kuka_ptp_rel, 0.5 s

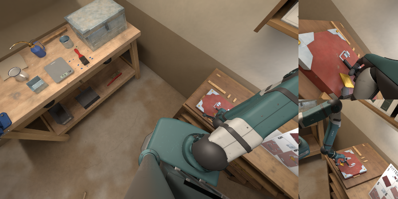R joints 30 61 140 -63 -12, 372 -167 55, 3 -15 -99, 94 -34 8, 20, tips 16 22 106, 17 71 108, 7 44 71. Torso joints 821. Camera -8 196 907, 33 15 -93, 41 -91 0

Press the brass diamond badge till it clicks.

PTP_REL {A1 0.83, A2 4.40, A3 -0.70, A4 -4.20, A5 4.20}
GRIP(20.1)
SET_index({index_x 0.1, index_y 0.5, index_z -1.0})
SET_middle({middle_x 0.0, middle_y 0.9, middle_z 1.1})
